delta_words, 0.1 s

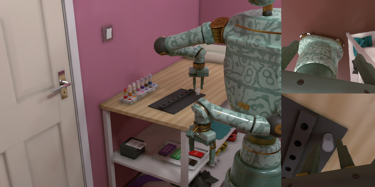R 311 744 1885, -1 100 -1, 100 1 -1, 31. L 223 784 1222, 0 100 0, -55 0 84, 110. Base. Camera 801, -2 38 93, 100 4 0

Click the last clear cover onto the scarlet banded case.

R down 17 tipaway 0 L right 0 B500500500
